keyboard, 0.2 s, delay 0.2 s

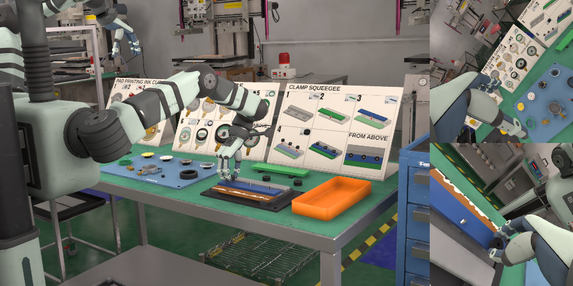R 22 447 1405, 0 100 0, -73 0 -68, 18, tips 13 24 104, 20 54 104, 5 56 105, -8 36 47. L -288 80 1608, 0 100 0, -64 0 -77, 81, tips 13 10 103, 18 -89 104, 3 -89 105, -11 -90 102. Base. Camera 1298, -1 24 97, 100 6 0

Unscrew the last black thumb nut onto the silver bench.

R> r3 w1 q7 x15 L> a1 w1
